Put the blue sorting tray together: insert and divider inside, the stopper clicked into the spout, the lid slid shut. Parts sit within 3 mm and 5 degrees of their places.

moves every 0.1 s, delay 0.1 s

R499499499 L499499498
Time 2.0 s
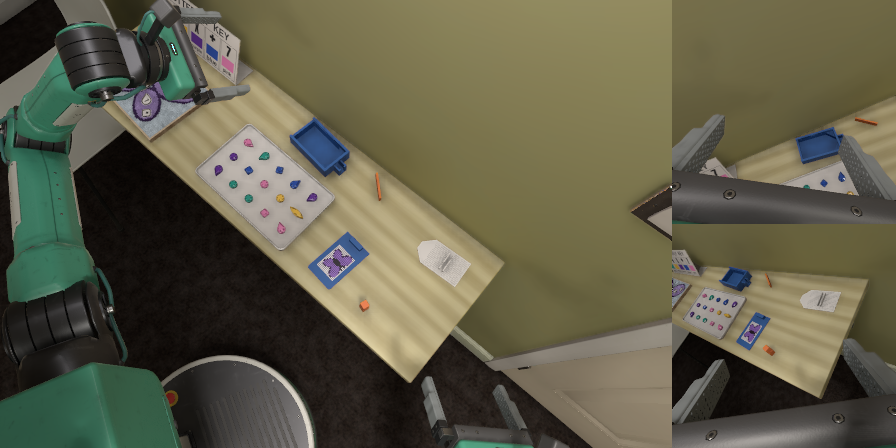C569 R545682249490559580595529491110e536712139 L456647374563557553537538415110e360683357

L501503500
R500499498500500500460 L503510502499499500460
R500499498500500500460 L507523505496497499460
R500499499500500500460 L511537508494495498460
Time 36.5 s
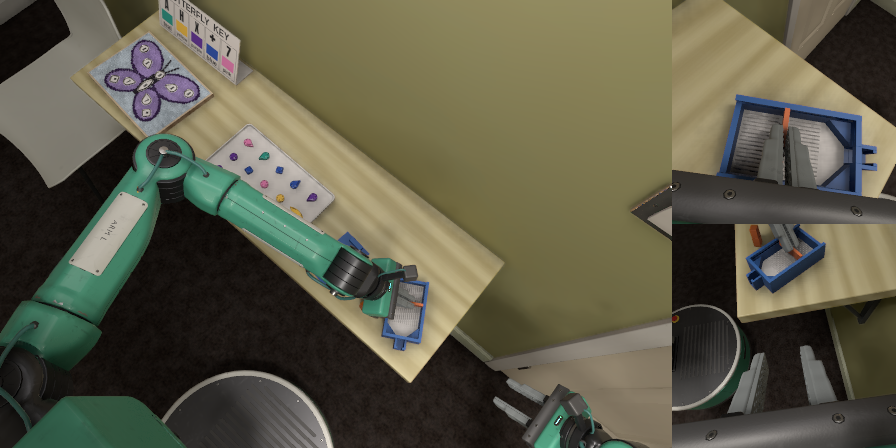C569 R573722246448572546567500575032e575690132 L538741291562577488480501402004e422681339

L499506500
L499504500
hold
hold
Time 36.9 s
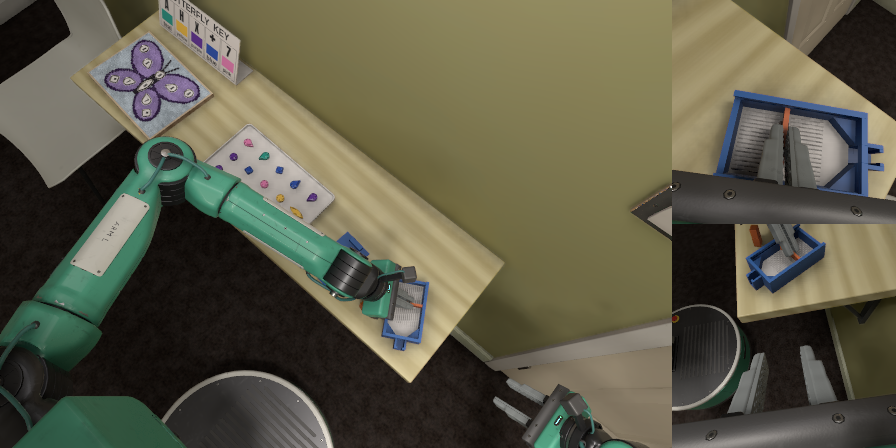C569 R573722246448572546567500575032e575690132 L538743291563577488480501402004e422683339

L498500499500500500521
hold
hold
L499500500
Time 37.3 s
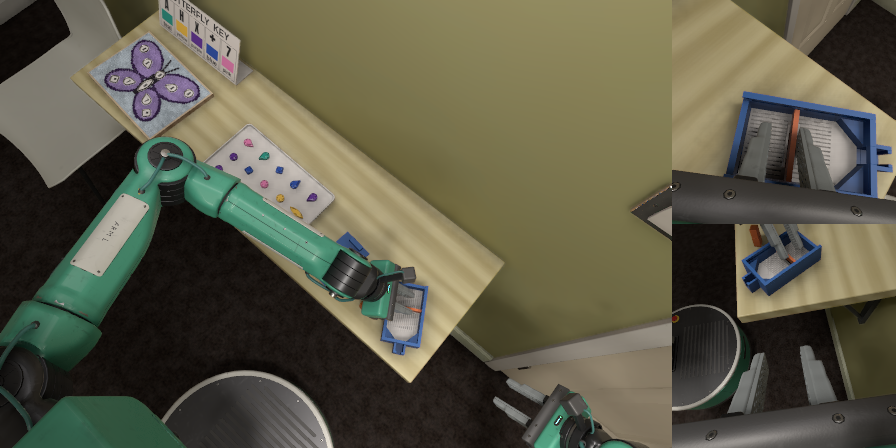C569 R573722246448572546567500575032e575690132 L538743291563577488480501402025e422683339

hold
hold
R492500504500501500500 L499492500
R484502510500503499500 L498484502500501500500e499487503
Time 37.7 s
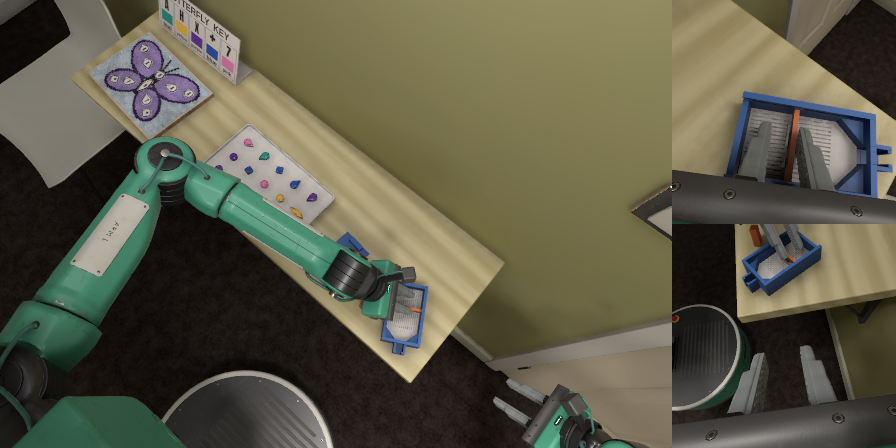C569 R572722247448572546567501574032e575690132 L538742291562577488480501402025e422683339

R472504519500505499500 L490476512500506499500
R461506526499506499500 L481474523499511499500
R454507531499507499500 L472481533499515498500
R453507532499508499500 L468493538498518498507
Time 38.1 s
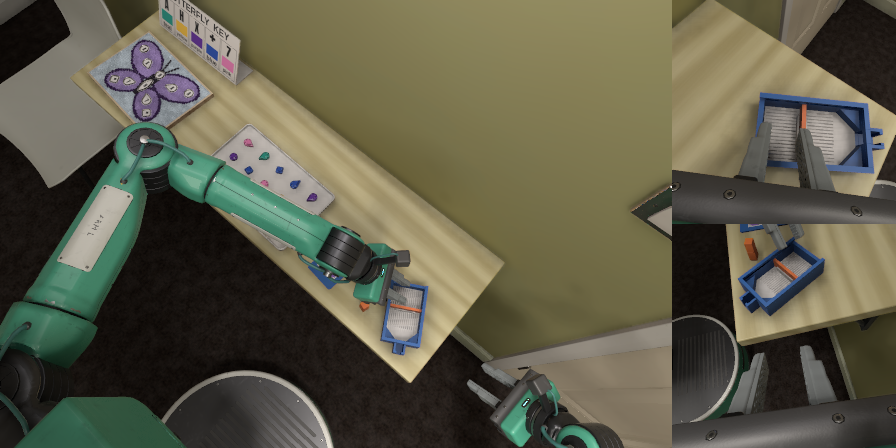C569 R559725257453573550573500568032e575693137 L532733299561576479467501406025e412674343

R452508533499508499500 L466501540498519498500
R452508533499508499500 L466504540499520498500
R452507532499508499500 L466505538499520498500
R452508532499509499500 L467505537499520498500
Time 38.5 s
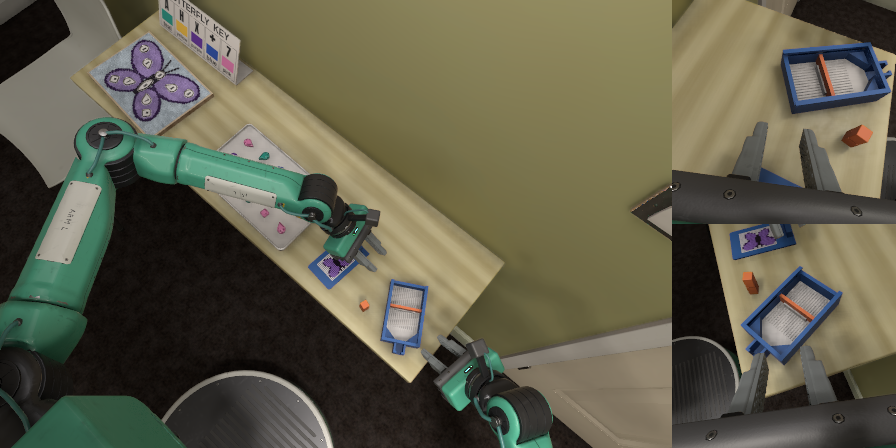C569 R539728271460575553580500559032e576700150 L518734316555574461442500418032e395679345

R453508531499508499500 L472504532499517498500
R455508530499508499500 L477503526499514499500
R462506526499507499500 L484502517500509500500
R469505520500506500500 L490501511500505500500
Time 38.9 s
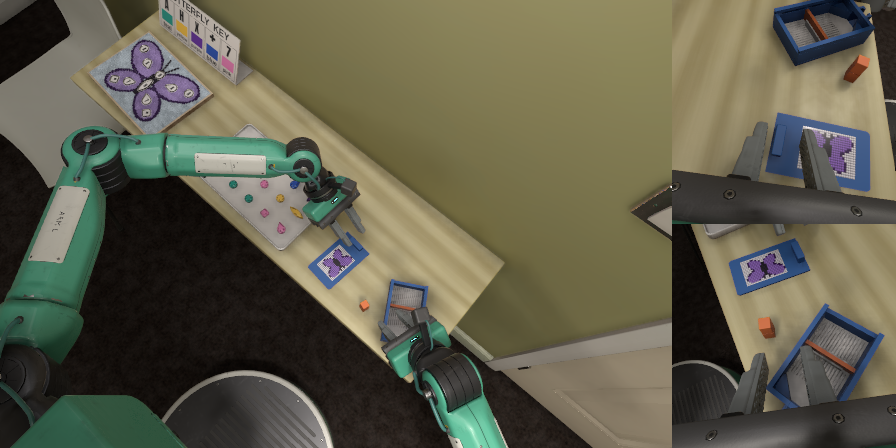C569 R521732284468576556587500550032e573708168 L508736328547572449427500432032e390683344

R478503513500504500500 L495500504500503500500
R486502507
R494500503
hold
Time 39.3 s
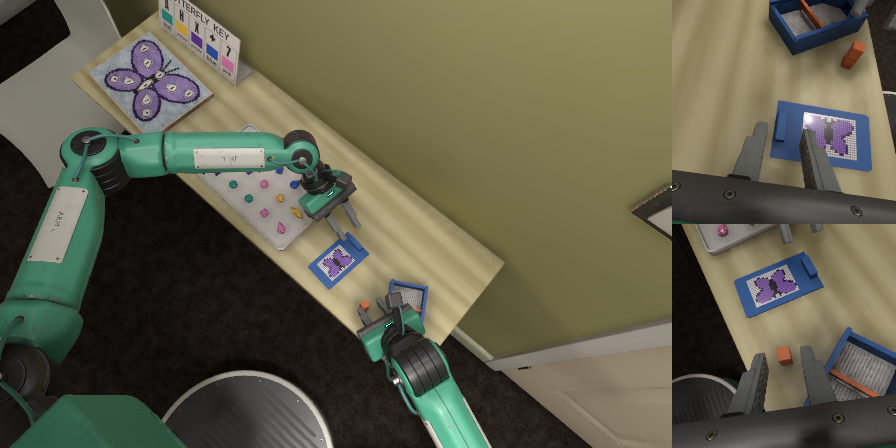C569 R514733288470576557588500547032e571711174 L507736329546572448425500434032e390684344

hold
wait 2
R496503503500499500500
R493508507500498500500e498501510
R493514508500497500500e496503510
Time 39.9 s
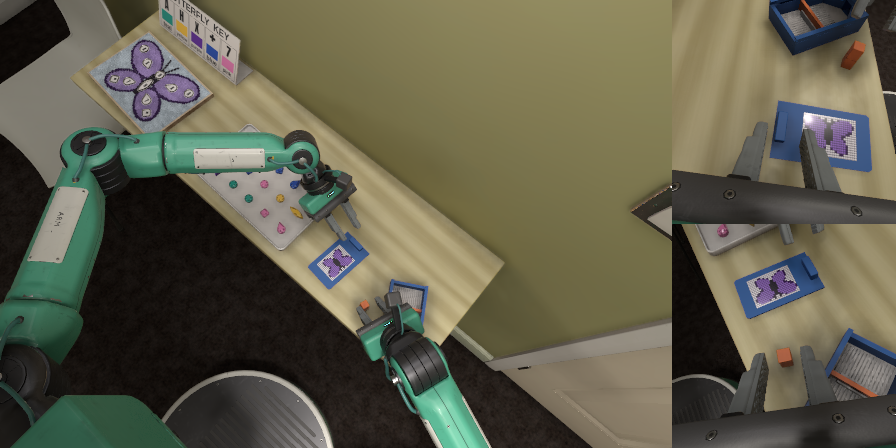C569 R514734288469576557588500547032e571711175 L507736329546572448425500434032e390684344

R495517506
R497516502500499500500
R499511500
hold
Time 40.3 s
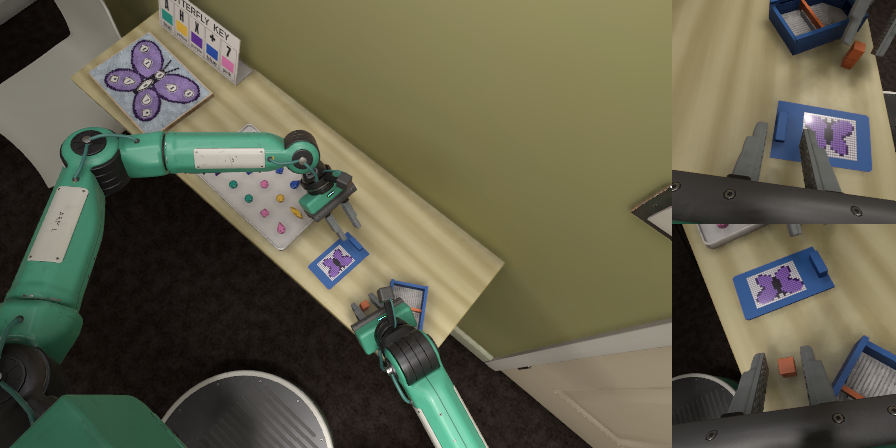C569 R512740291468576556587500550032e569713177 L507736329546572448425500434032e390684344

hold
hold
R500499499500500500468
hold
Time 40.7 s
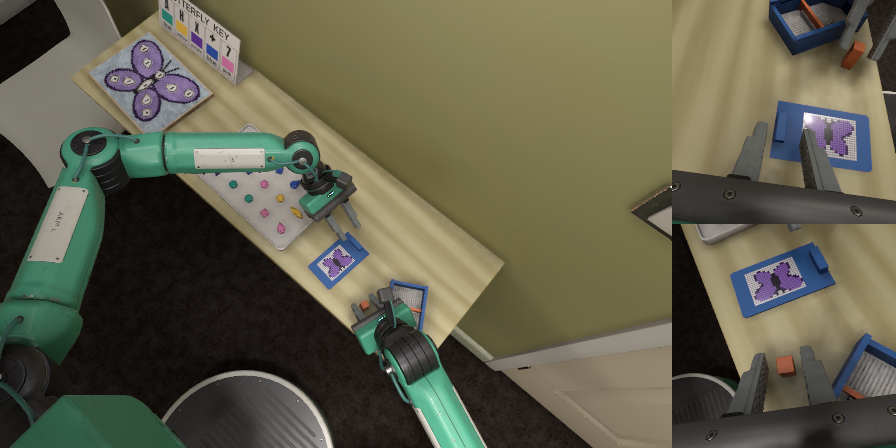C569 R512742291468576556587500550022e569714177 L507736329546572448425500434032e390684344

hold
hold
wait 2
R499492499
R500483498500501500500
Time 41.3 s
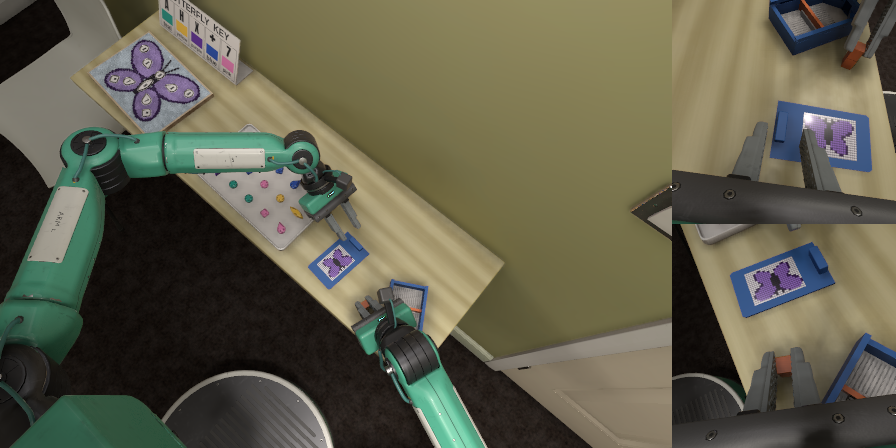C569 R512741291468576556587500550014e569714177 L507736329546572448425500434032e390684344

R504470494500505500500
R509462489500510500500
R513468483500515500500
R516479481500518500500
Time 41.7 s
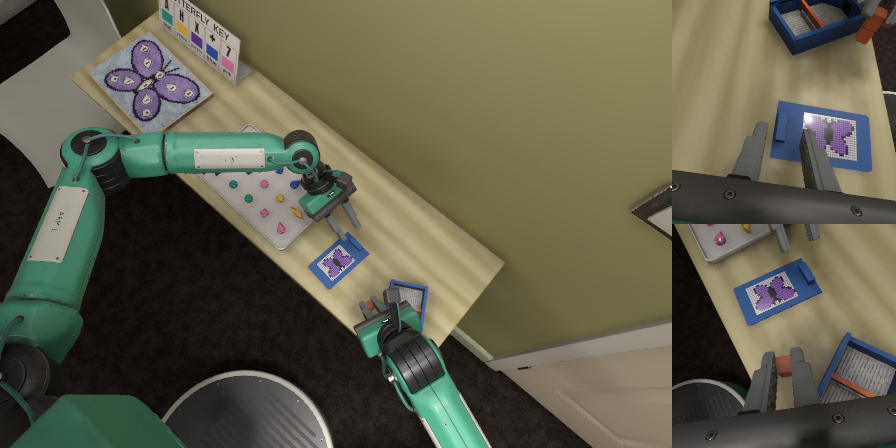C569 R515728287475576560592500538014e572709175 L507736329546572448425500434032e390684344

R517490479500520500500
R518495480500520500500
R517499480500519500500
R516500480500519500500
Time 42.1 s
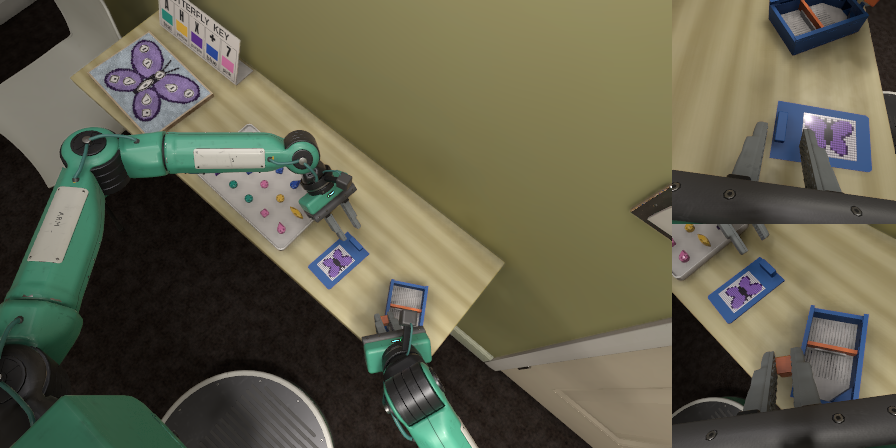C569 R522725280491576564599500514014e572709169 L507736329546572448425500434032e390684344

R515502481500518499500
R514504483500516499500
R513507484500514500500
R511509486500512500500
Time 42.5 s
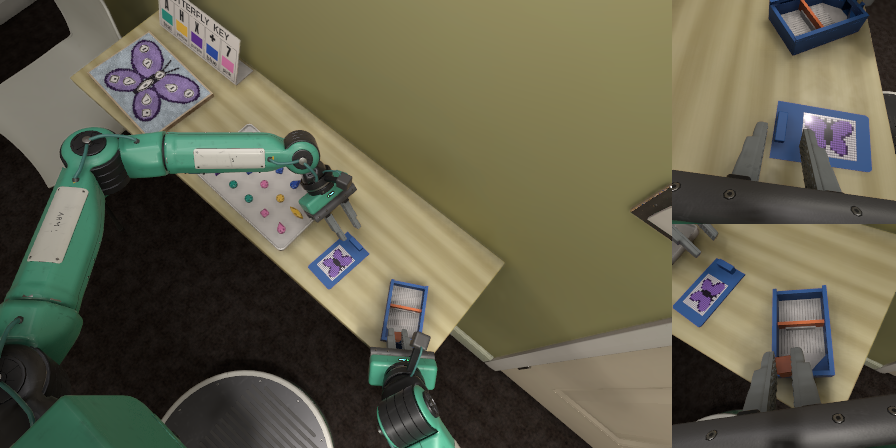C569 R529727272508576564599500487014e571711161 L507736329546572448425500434032e390684344

R506510491500508500500
R502509495
R501506498
R500502499
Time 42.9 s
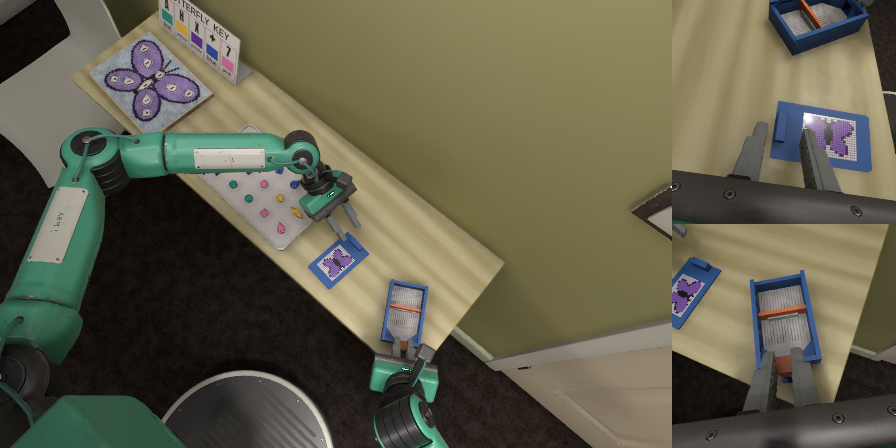C569 R531731269513576563598500480014e570713158 L507736329546572448425500434032e390684344

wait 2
R499501499500501500500
R499502499
R499503499
R499503499501500499500e501499499
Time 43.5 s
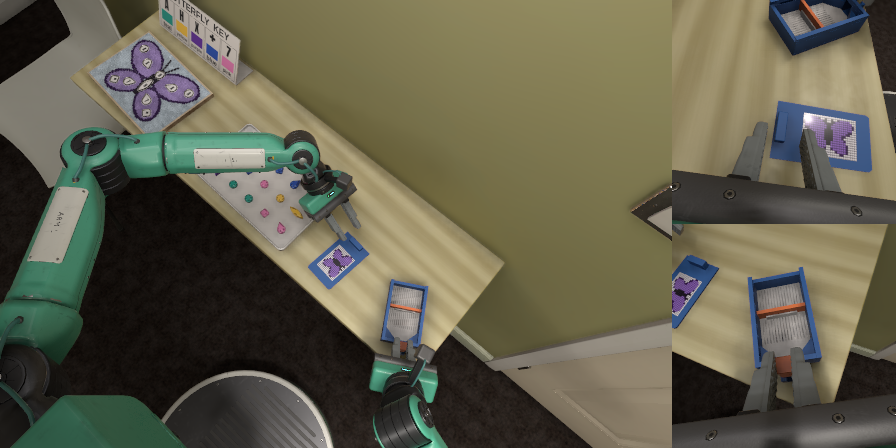C569 R531732269513576563598500479014e570714158 L507736329546572448425500434032e390684344

R499504499
R500504499
R500504500
R500504501
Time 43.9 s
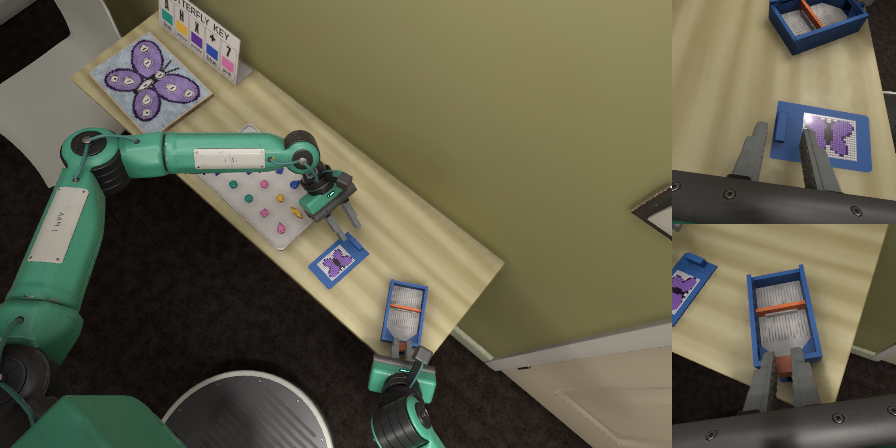C569 R531734269514576564598500479014e570714157 L507736329546572448425500434032e390684344

R499506500
R499508499
R499506499
hold
